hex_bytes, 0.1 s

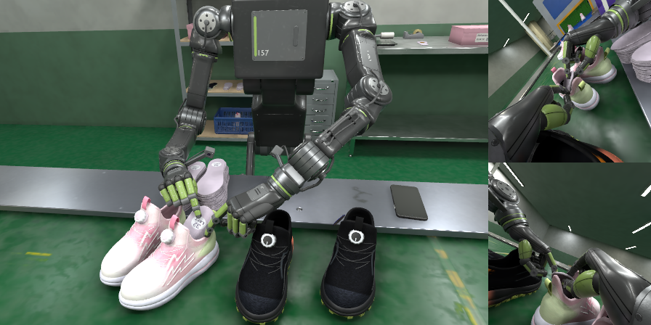R -115 423 575, 39 58 -72, 1 -78 -62, 0, tips 18 41 124, 17 54 125, 7 45 63, -10 43 56, -22 42 51. L -29 467 547, -24 97 -7, 92 25 30, 0, tips 33 -78 95, 29 -111 121, 5 -40 64, -10 -38 59, -21 -38 55. Camera 513, -1 46 89, 100 3 0

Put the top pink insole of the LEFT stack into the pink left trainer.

82480C7EF800800800FFF7FD7E580D80081880B800800800800800800800800800800800800800800800FFF800800800800800800800800800800800800800800800
